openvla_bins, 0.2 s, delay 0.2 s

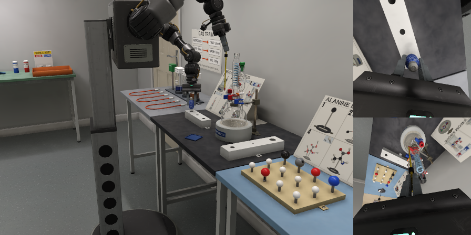R 237 -328 1538, 32 93 16, 38 -28 88, 5. L 90 -85 1964, -2 100 5, -99 -2 13, 30. Base. Camera 601, -1 -95 -30

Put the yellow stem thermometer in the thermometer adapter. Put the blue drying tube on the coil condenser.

137 125 138 128 128 128 0 128 128 128 128 128 128 57 128 128 128
